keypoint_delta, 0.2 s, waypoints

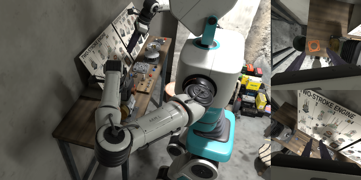R -32 594 1051, -42 91 -3, -9 0 100, 30. L -84 682 623, -4 100 5, 1 -5 100, 94. Base. Camera 824, 0 65 76, 100 0 0

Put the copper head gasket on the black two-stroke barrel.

R500500500 L496554499507505490510496490 B500500500
